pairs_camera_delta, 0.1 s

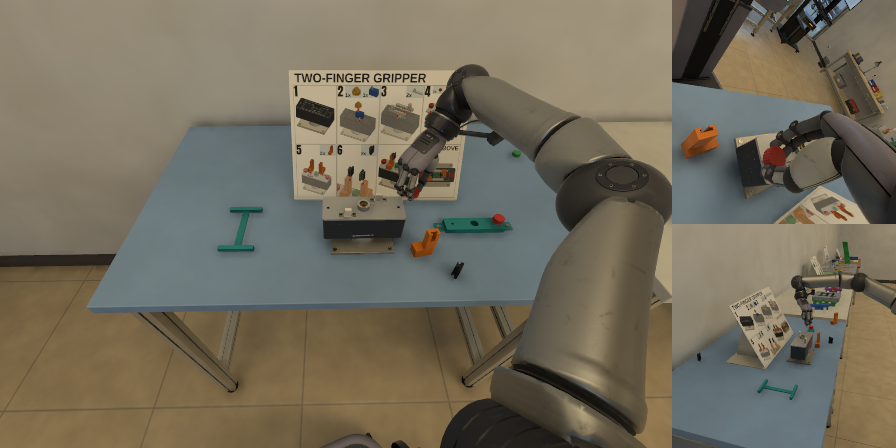R 155 -67 592, 0 66 75, -80 45 -40, 18, tips 13 23 105, 21 53 106, 4 53 105, -9 36 47. Base. Head -20 49. Camera 539, 0 -66 -75

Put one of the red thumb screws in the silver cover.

position x=-13 y=+1 z=-2 rotation rx=+0.1 ry=-8.6 rz=-9.8 grip=-15 thumb thumb_x=+3 thumb_y=+13 thumb_z=-4 index index_x=-2 index_y=-9 index_z=-3 middle middle_x=+0 middle_y=-4 middle_z=-2 ring ring_x=+0 ring_y=-1 ring_z=+0 | base forward=+0 left=+0 turn_left=+0.0
